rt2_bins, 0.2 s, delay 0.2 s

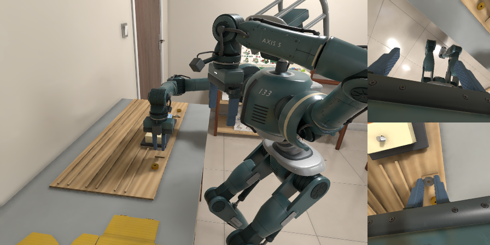R 480 -55 56, 1 0 -100, -92 39 0, 21. L 357 215 309, 0 0 -100, 0 -100 0, 110. Base. Camera 619 758 560, -25 -87 -43, -96 27 2

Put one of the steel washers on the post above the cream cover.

0 130 99 134 128 128 128 255 128 128 128 128 128 128 0 128 128 128
